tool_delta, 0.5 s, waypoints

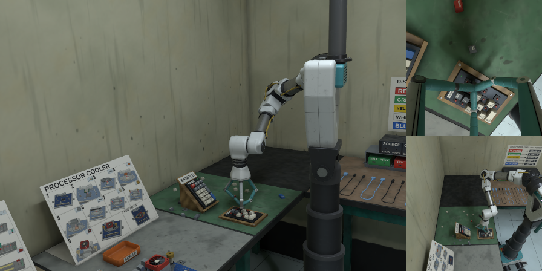R 124 711 1498, 0 100 0, 83 0 -56, 0, tips 0 -5 167, 5 3 167, -5 2 167. Base. Camera 724, -1 24 97, 100 6 0

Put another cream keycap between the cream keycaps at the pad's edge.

R662383492500500533540t500479501i517510500m483511500 B500500500
